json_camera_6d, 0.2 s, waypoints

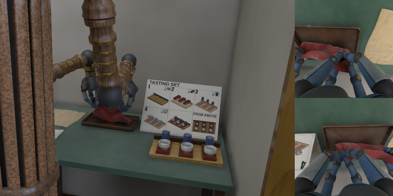R -134 60 1576, -14 89 42, -55 -43 72, 0, tips 0 -9 178, 13 4 179, -4 10 178, -13 0 181. L -300 40 1602, 6 91 40, -81 28 -52, 0, tips 0 8 179, 10 1 183, -1 -11 180, -10 -1 181. Base. Camera 617, 6 -96 -28
{"right": {"position": [-0.134, 0.060, 1.576], "rotation": [-0.825, 0.133, -0.549, -0.548, -0.426, 0.720], "gripper": 0.000, "thumb": [0.000, -0.009, 0.178], "index": [0.013, 0.004, 0.179], "middle": [-0.004, 0.010, 0.178], "ring": [-0.013, 0.000, 0.181]}, "left": {"position": [-0.300, 0.040, 1.602], "rotation": [0.583, 0.295, -0.757, -0.811, 0.278, -0.515], "gripper": 0.000, "thumb": [0.000, 0.008, 0.179], "index": [0.010, 0.001, 0.183], "middle": [-0.001, -0.011, 0.180], "ring": [-0.010, -0.001, 0.181]}, "base": [0.000, 0.000, 0.000]}

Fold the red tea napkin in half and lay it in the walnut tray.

{"right": {"position": [-0.137, 0.073, 1.564], "rotation": [-0.818, 0.102, -0.566, -0.556, -0.391, 0.733], "gripper": 0.000, "thumb": [0.000, 0.019, 0.159], "index": [-0.026, 0.000, 0.148], "middle": [0.000, -0.027, 0.148], "ring": [0.030, 0.000, 0.147]}, "left": {"position": [-0.302, 0.053, 1.591], "rotation": [0.578, 0.260, -0.774, -0.815, 0.244, -0.527], "gripper": 0.000, "thumb": [0.000, -0.020, 0.158], "index": [-0.039, 0.000, 0.145], "middle": [0.000, 0.031, 0.146], "ring": [0.034, 0.000, 0.144]}, "base": [0.000, 0.000, 0.000]}
